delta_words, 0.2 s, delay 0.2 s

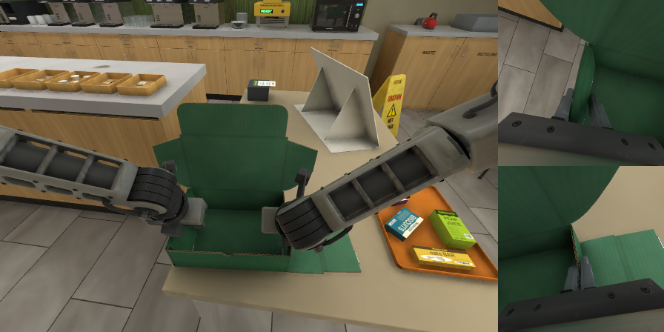R 82 423 308, 2 80 60, 100 0 -4, 2. L -143 431 302, 2 93 37, 100 0 -5, 29. Base. Head 0 40. Camera 1241, 0 64 77, 100 0 0

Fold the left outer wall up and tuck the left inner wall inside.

R right 1 down 10 away 2 tipaway 1 close 2 L left 12 down 2 away 4 tipaway 0 close 14 B500500500
